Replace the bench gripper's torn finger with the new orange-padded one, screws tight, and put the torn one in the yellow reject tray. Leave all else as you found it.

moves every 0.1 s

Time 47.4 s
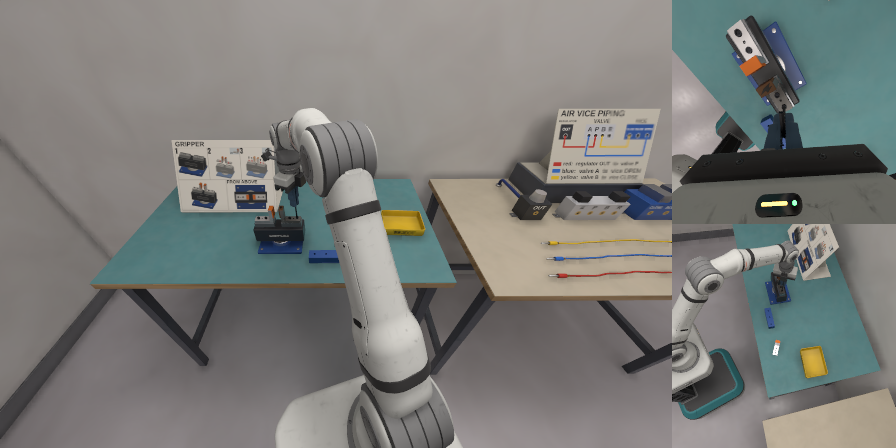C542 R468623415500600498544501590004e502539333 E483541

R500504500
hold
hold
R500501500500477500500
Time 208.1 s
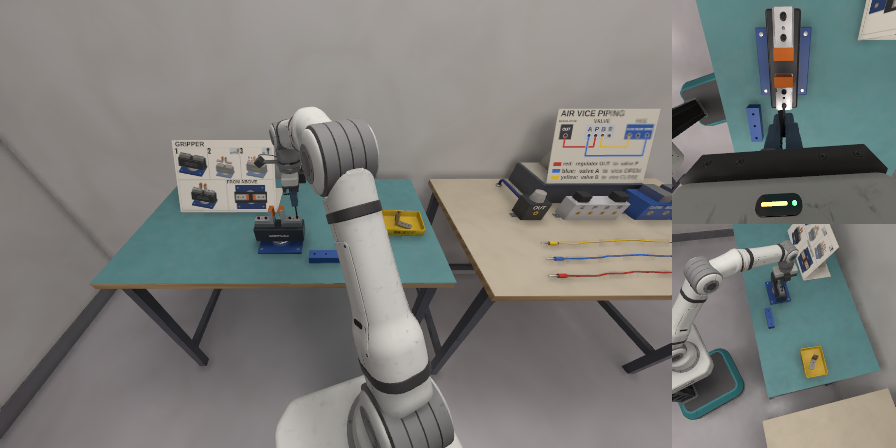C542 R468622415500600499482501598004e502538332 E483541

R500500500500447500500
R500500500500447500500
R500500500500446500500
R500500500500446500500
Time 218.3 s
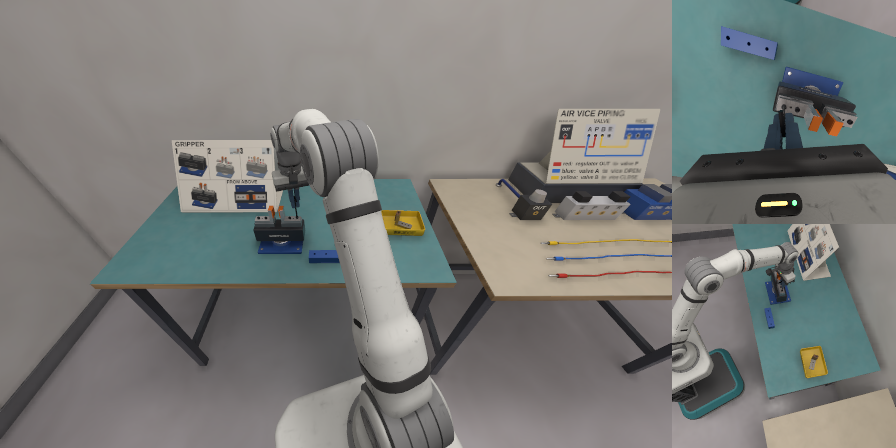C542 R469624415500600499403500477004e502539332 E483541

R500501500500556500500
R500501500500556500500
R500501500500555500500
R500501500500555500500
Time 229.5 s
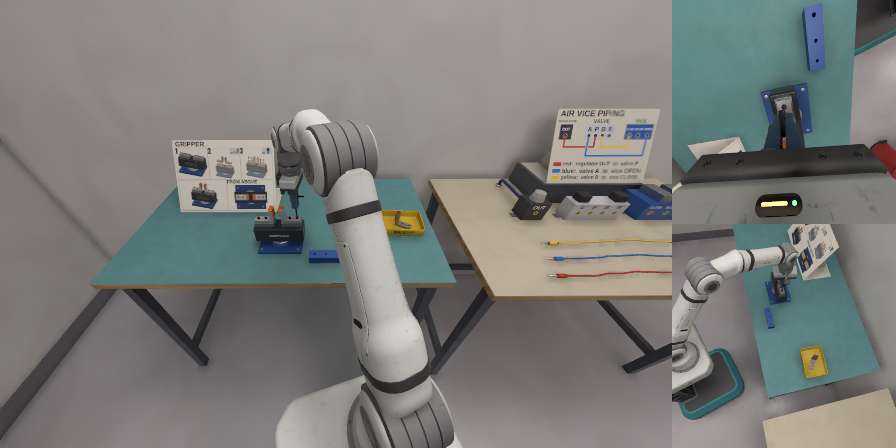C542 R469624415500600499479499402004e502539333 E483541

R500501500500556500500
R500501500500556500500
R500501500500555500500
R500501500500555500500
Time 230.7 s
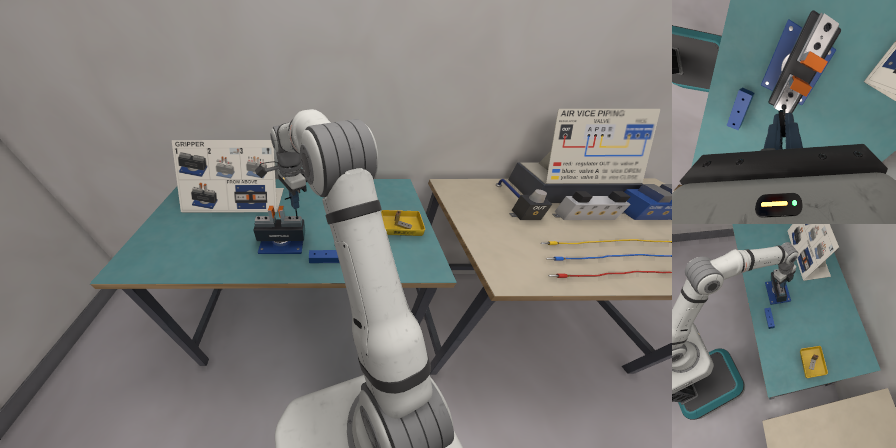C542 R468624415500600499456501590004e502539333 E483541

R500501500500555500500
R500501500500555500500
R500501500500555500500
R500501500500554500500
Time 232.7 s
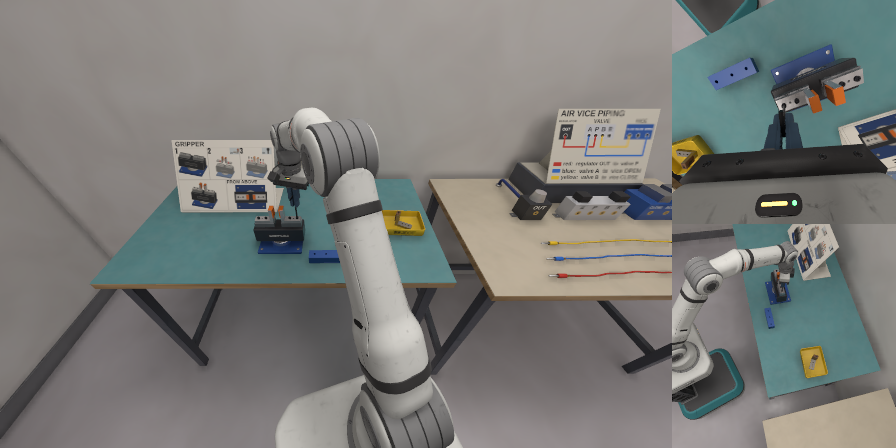C542 R468623415500600499402500519004e502539332 E483541

R500500500500447500500
R501500500500446500500
R501500500500446499500
R500499500500446499500
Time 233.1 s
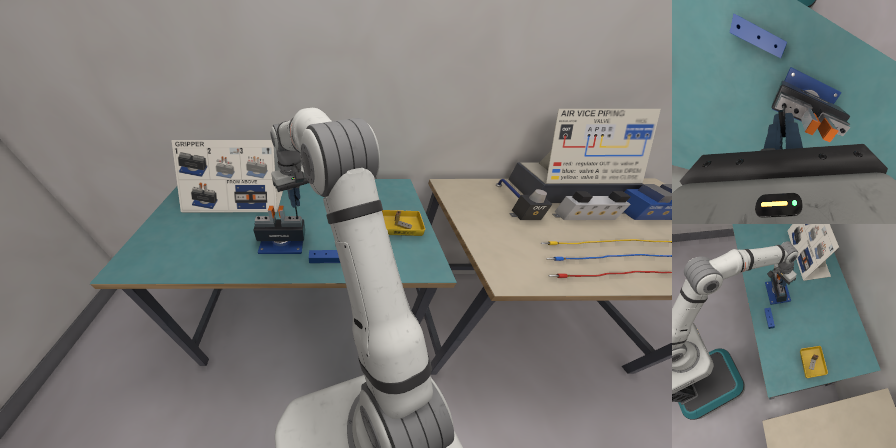C542 R469623415500600499418500442004e502539332 E483541

R500499500500447500500
R500500500500447500500
R500500500500446500500
R500500500500446500500
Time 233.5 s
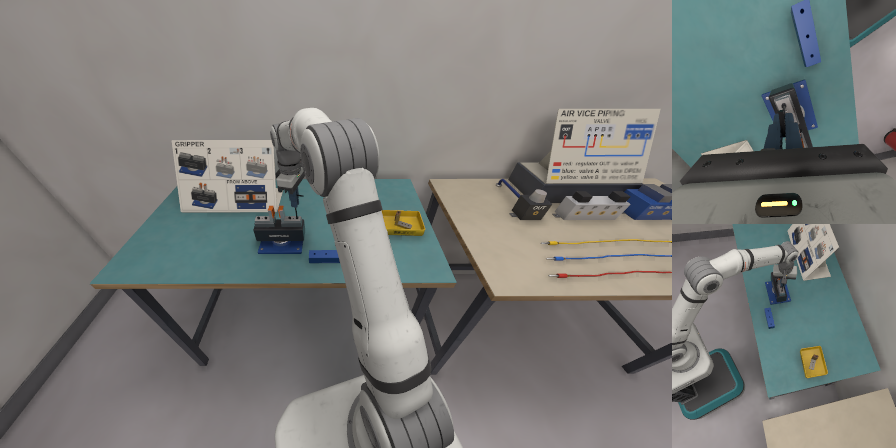C542 R469623415500600499485499401004e502539332 E483541

R500500500500446500500
R500500500500447500500
R500500500500447500500
R500500500500446500500
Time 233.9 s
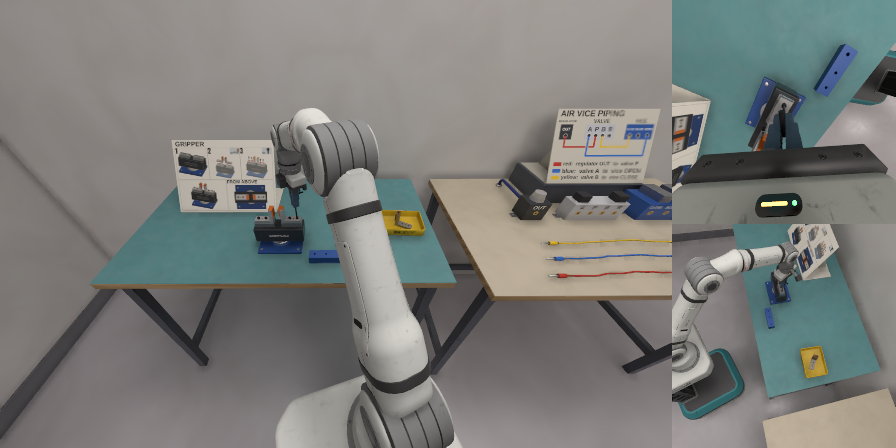C542 R469623415500600499561499421004e502539332 E483541

R500499500500446500500
R500500500500450500500
R500503500500469500500
R500506500500489500500
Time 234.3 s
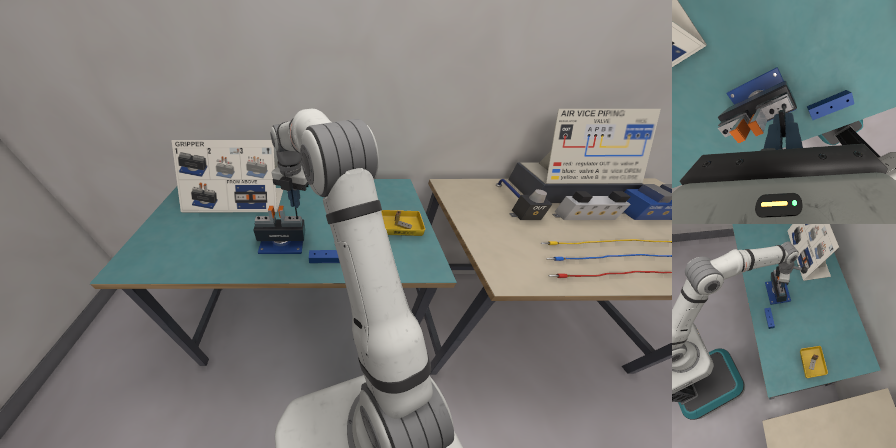C542 R469624415500600499594499467004e502539332 E483541

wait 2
R500501500
hold
R500501500500504500500
R500501500500523500500
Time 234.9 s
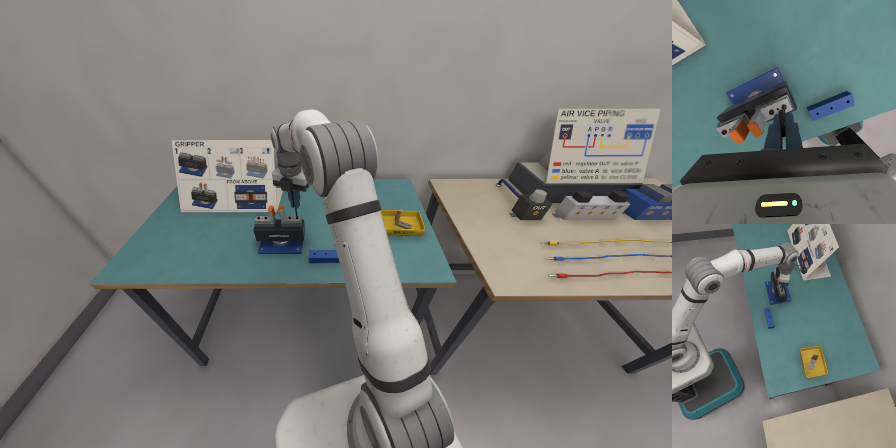C542 R468624415500600499594499465004e502539333 E483541

R500501500500543500500
R500501500500553500500
R500501500500555500500
R500501500500555500500
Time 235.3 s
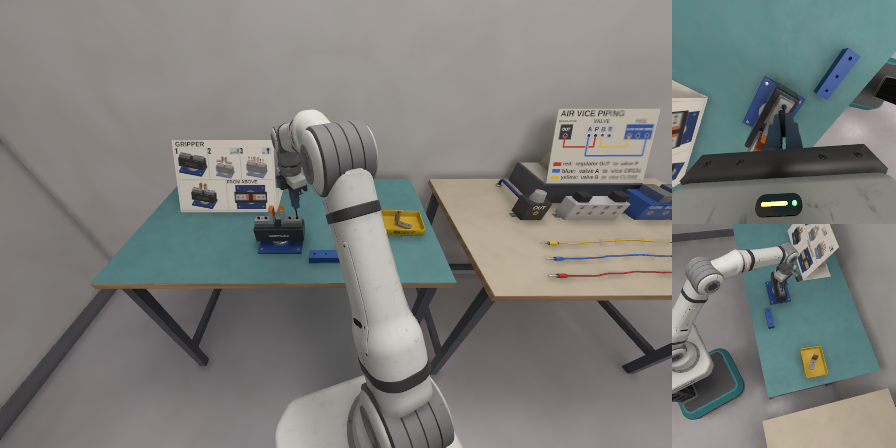C542 R469624415500600499548499413004e502539333 E483541

R500501500500556500500
R500501500500556500500
R500501500501556500500
R500501500501556500500
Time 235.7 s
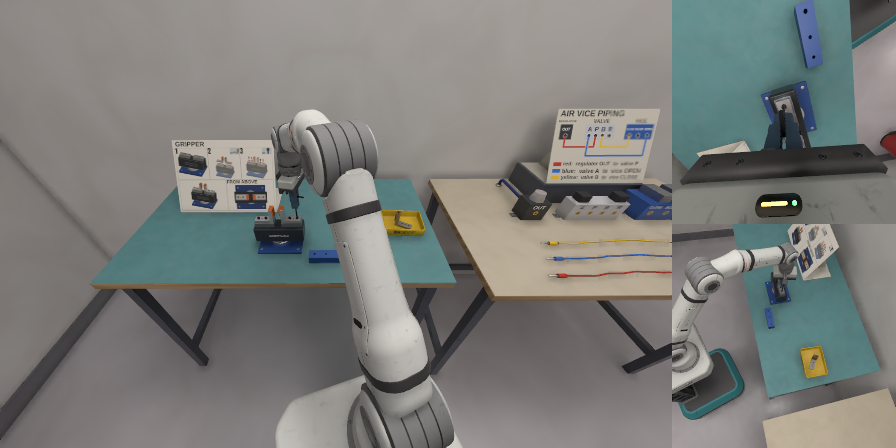C542 R469624415500600499469499405004e502539333 E483541

R500501500500555500500
R500501500500555501500
R500501500500555500500
R500501500500555500500
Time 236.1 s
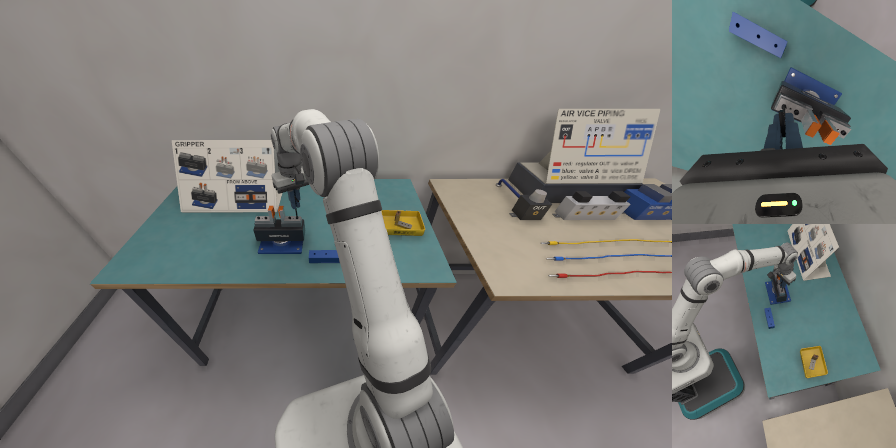C542 R469625415500600499409500459004e502539332 E483541

R500501500500554500500
R500501500500554500500
R500501500500555500500
R500501500500555500500
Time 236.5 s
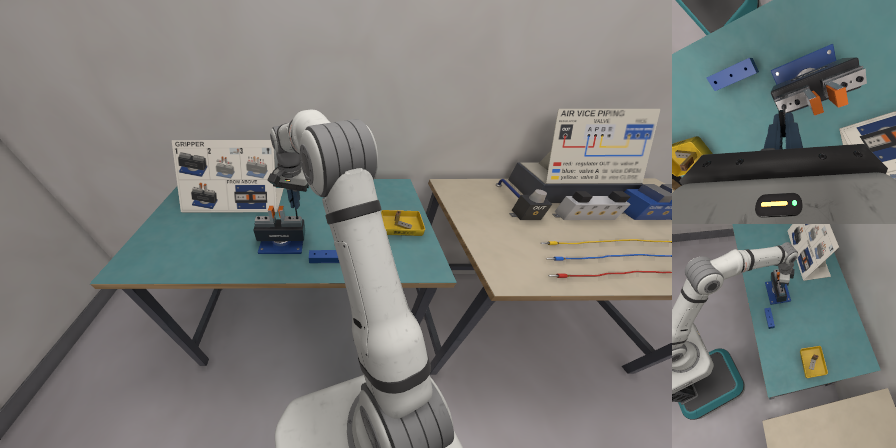C542 R468625415500600499408501539004e502539333 E483541

R500501500500555500500
R500501500500555500500
R500501500500555500500
R500501500500555500500
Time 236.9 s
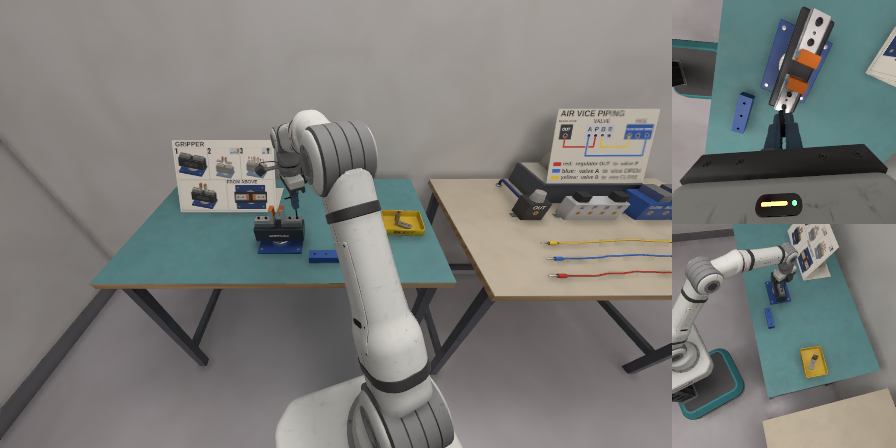C542 R468625415500600499466501594004e502539333 E483541

R500501500500554500500
R500501500500554500500
R500501500500555500500
R500501500500555500500
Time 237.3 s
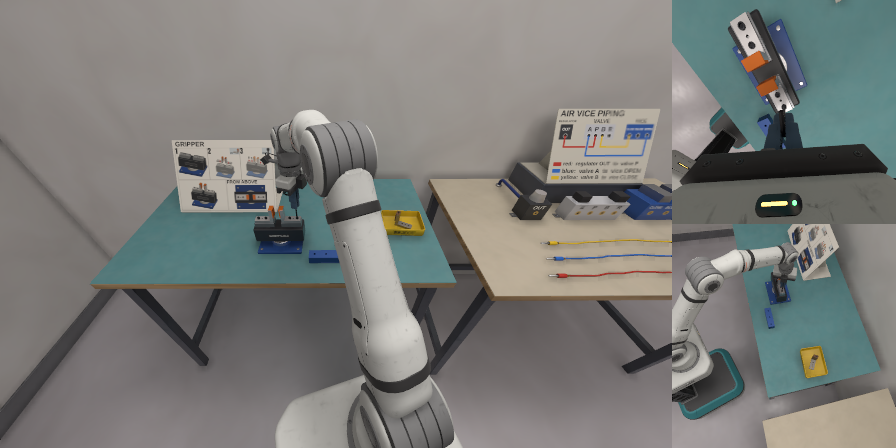C542 R468625415500600499545501589004e502539333 E483541

R500500500500550500500
R500497500
R500494500500498500500
R500493500501472500500
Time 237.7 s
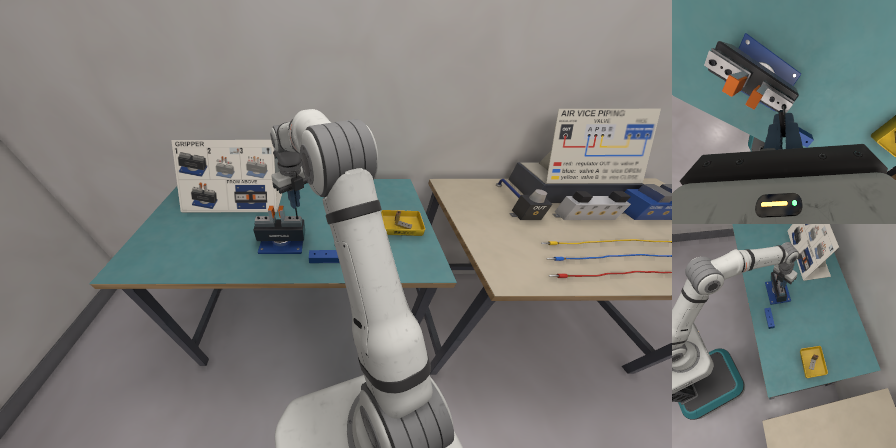C542 R468624415500600498576501565004e502539332 E483541

R500497500501455500500
R499500499500447500500
R500500499499446500500
R500499499500447500500
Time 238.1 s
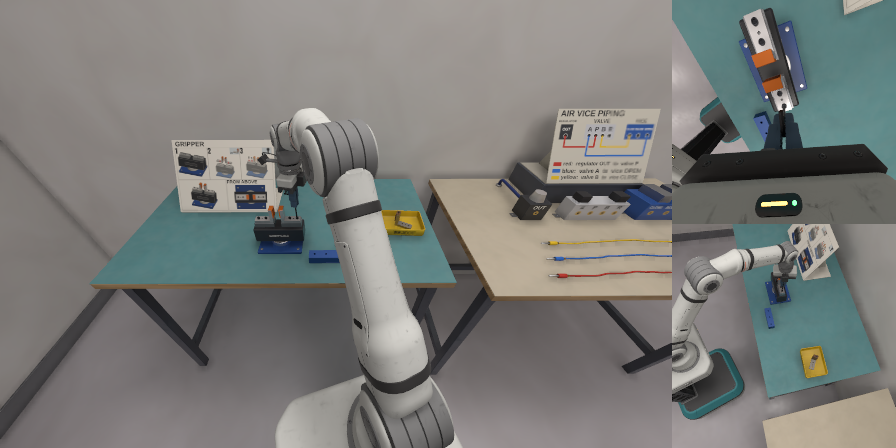C542 R468623415500600499513501599004e502539332 E483541

R500499500500447500500
R500500500500446500500
R500500500500446500500
R501500500500447500500
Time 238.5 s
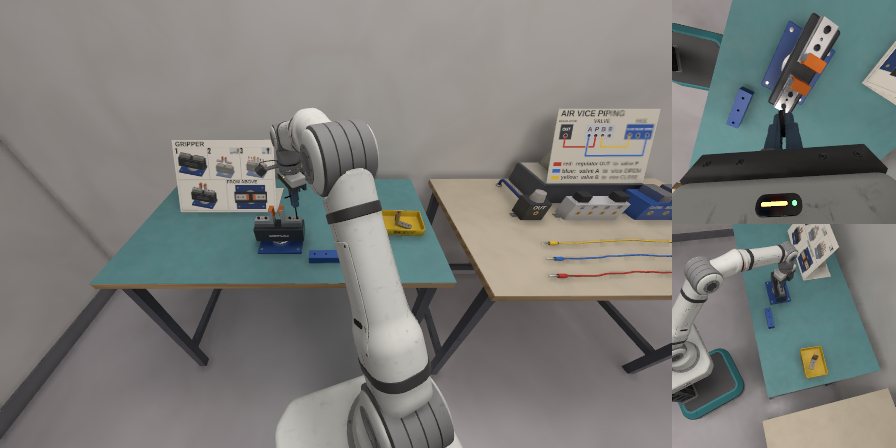C542 R468623415500600499437501578004e502539332 E483541

R501500499500447500500
R500500500500446500500
R500499500500446500500
R501500500500446499500
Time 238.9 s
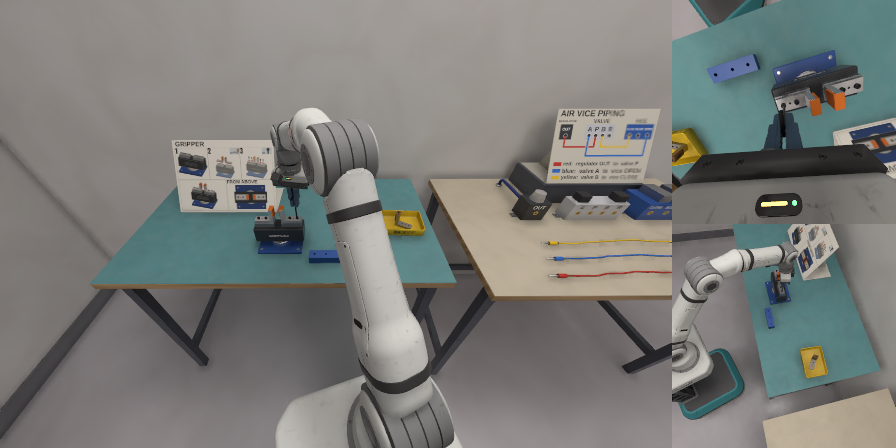C542 R468623415499600499400500509004e502539332 E483541

R501500500500447499500
R500500500500447500500
R500500500500446500500
R500500500500446500500
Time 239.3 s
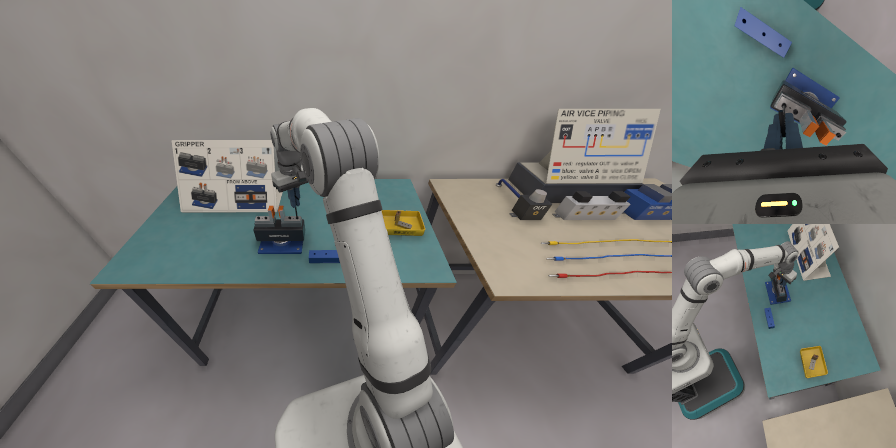C542 R469623415500600499425499434004e502539332 E483541

R500500500500446500500
R500500500500447500500
R500499500500447500500
R500499500500446500500
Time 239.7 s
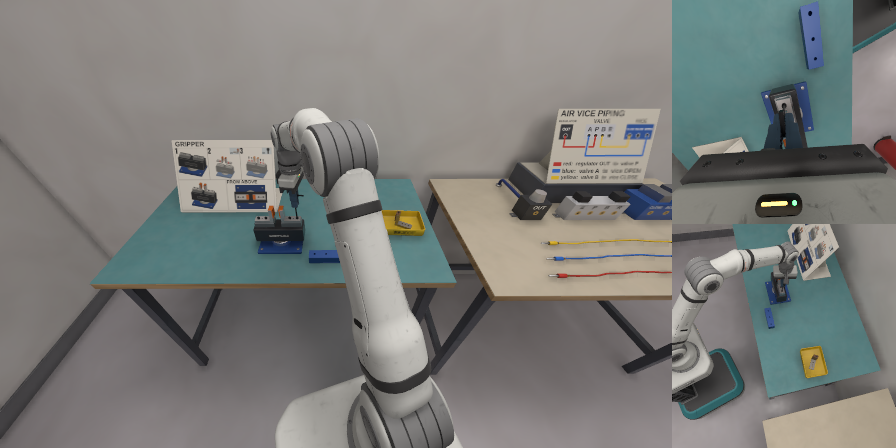C542 R469623415500600499495499400004e502539332 E483541

R500500500500446500500
R500500500500446500500
R500500500501447500500
R500500500501447500500
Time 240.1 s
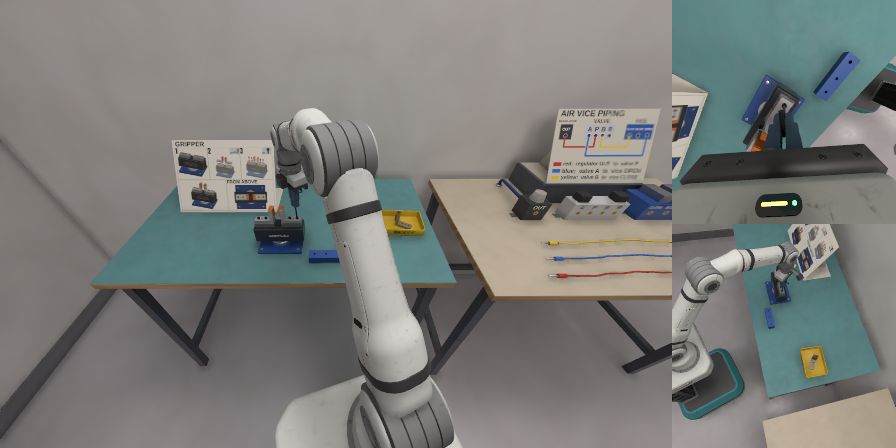C542 R468623415500600499569499427004e502539332 E483541

R500500500500450500500
R500503500500468500500
R500506500
hold
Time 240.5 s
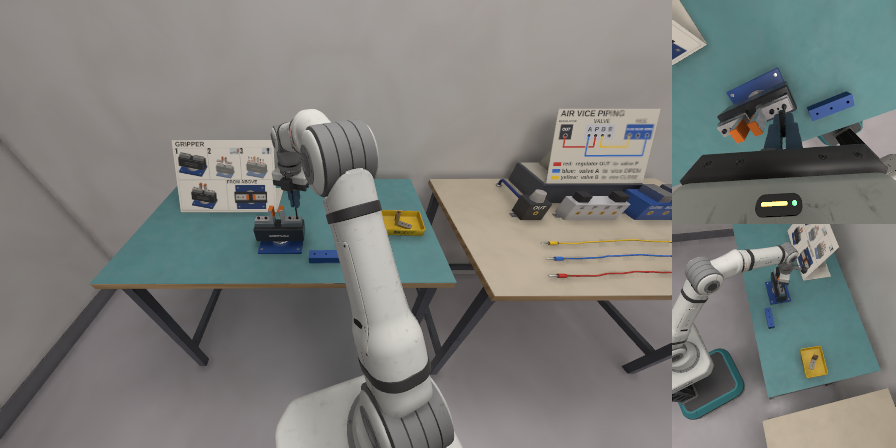C542 R468624415500600499595500467004e502539333 E483541

R500503500500500500500
R500501500
hold
R500501500500504500500
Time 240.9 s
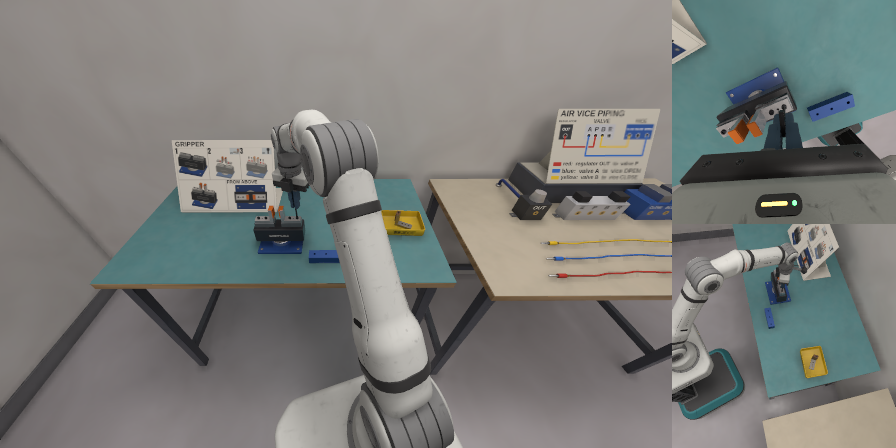C542 R469625415500600499594500467004e502539333 E483541

R500501500500521500500
R500501500500540500500
R500501500500549500500
R500501500500551500500
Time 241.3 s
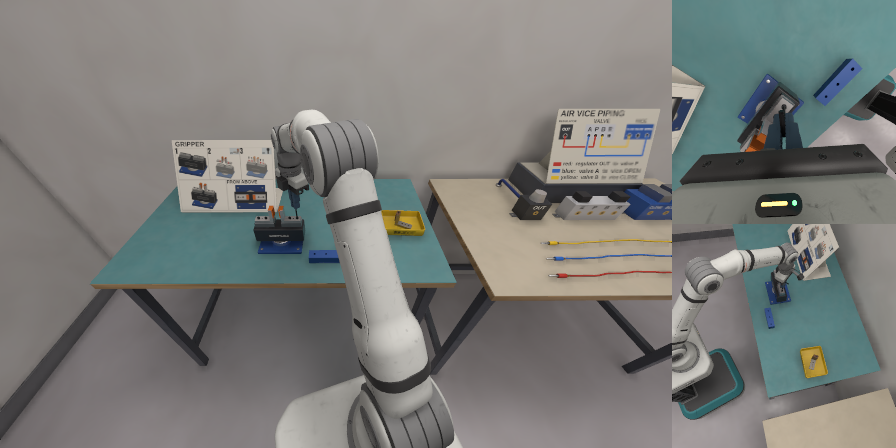C542 R469625415500600499561499421004e502539333 E483541

R500501500500550500500
R500501500500547500500
R500501500500530500500
R500501500500512500500
